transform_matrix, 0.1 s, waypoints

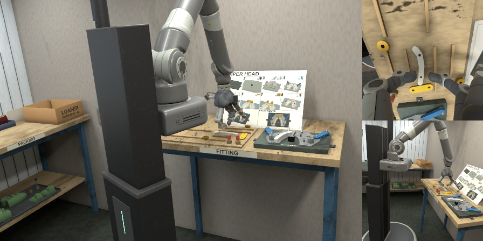R 516 187 53, 4 1 -100, 97 26 4, 25, tips 0 -25 158, 30 125 157, 0 23 160, -30 124 157. Base. Camera -561 -864 523, 59 76 -27, 77 -63 -9
matrix: -0.256 0.966 0.039 0.516 0.967 0.256 0.007 0.187 -0.003 0.039 -0.999 0.053; gripper: 0.025; thumb: 0.000 -0.025 0.158; index: 0.030 0.125 0.157; middle: 0.000 0.023 0.160; ring: -0.030 0.124 0.157
base: 0.000 0.000 0.000

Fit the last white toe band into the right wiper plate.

matrix: -0.264 0.964 0.040 0.516 0.965 0.263 0.010 0.188 -0.001 0.042 -0.999 0.041; thumb: 0.000 -0.026 0.158; index: 0.030 0.124 0.157; middle: 0.000 0.023 0.161
base: 0.000 0.000 0.001
